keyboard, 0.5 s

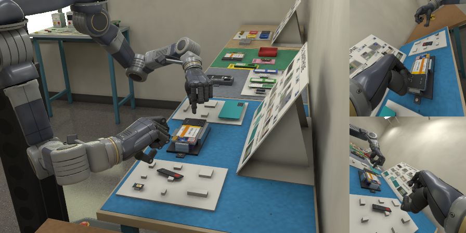R -46 408 760, 59 65 48, 51 -76 41, 18, tips 17 24 107, 17 70 108, 6 44 74, -10 40 66, -22 39 59. L 46 448 1063, -1 94 -34, -24 33 91, 0, tips 21 -44 80, 17 -48 124, 6 -43 74, -10 -40 66, -22 -39 60. Base. Camera 528, -2 40 91, 100 4 0

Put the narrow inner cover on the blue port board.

R> a1 f44 w27 k20 q7 j21 z2 thumb 0 -1 0 index 0 1 0 L> d27 r17 w82 k12 q2 l5
